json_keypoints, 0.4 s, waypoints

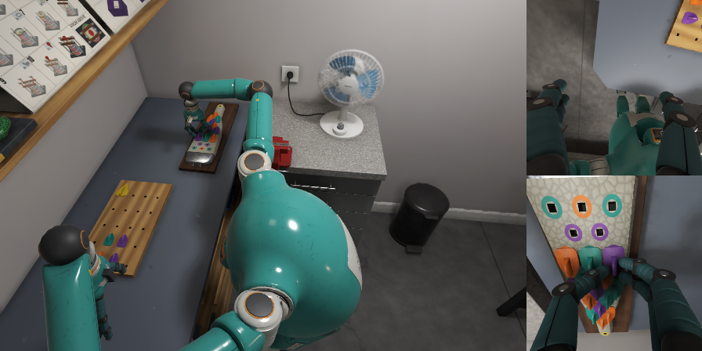R 337 -656 75, -1 -11 -99, 99 -15 1, 13, tips 0 -16 146, 12 15 147, -12 14 146. L 400 189 282, 0 0 -100, 0 -100 0, 126, tips 0 75 145, 12 -74 147, -12 -74 147. Base. Camera 53 495 1002, 0 -69 -73, -100 2 -2
{"right": {"points": [337.4, -642.9, 194.5, 320.4, -653.8, 75.1, 352.9, -658.9, 75.5], "thumb": [0.0, -15.7, 145.7], "index": [11.5, 14.7, 146.8], "middle": [-11.5, 14.1, 146.5]}, "left": {"points": [399.7, 189.2, 402.5, 399.8, 116.0, 282.6, 399.9, 262.1, 282.4], "thumb": [0.0, 75.1, 145.4], "index": [11.5, -74.0, 146.6], "middle": [-11.5, -74.0, 146.6]}, "base": [0.0, 0.0, 0.000]}

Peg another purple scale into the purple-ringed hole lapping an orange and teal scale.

{"right": {"points": [344.9, -623.9, 215.0, 327.5, -634.9, 95.6, 361.0, -640.1, 96.0], "thumb": [0.0, -16.0, 145.7], "index": [11.5, 14.5, 146.3], "middle": [-11.5, 14.7, 146.7]}, "left": {"points": [399.8, 189.1, 402.4, 399.8, 116.0, 282.5, 399.9, 262.1, 282.4]}}
